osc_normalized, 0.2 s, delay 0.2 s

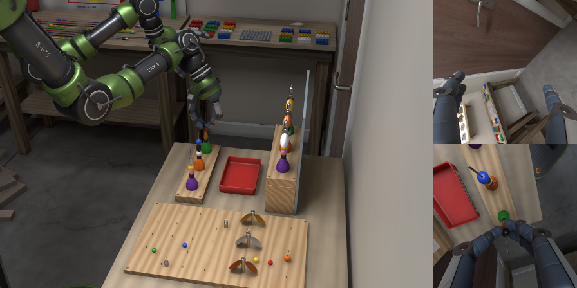R 582 -16 110, -3 4 -100, -66 75 5, 5, tips 0 -12 145, 12 7 146, -12 13 147. L 642 222 226, 83 0 -56, -56 0 -83, 126, tips 0 75 145, 12 -74 147, -12 -74 147. Base. Camera 126 -1176 826, 33 78 -53, 92 -40 -1

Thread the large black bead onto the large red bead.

[0.000, 0.000, 0.000, 0.000, 0.000, 0.000, -0.21, 0.000, -0.207, 0.011, 0.000, 0.216, 0.014, 0.000, 0.218, 0.015, 0.000, 0.000, 0.000, 0.000, 0.000, 0.000, -1.00, 0.000, 0.000, 0.000, 0.000, 0.000, 0.000, 0.000, 0.000, 0.000, 0.000, 0.000, 0.000]
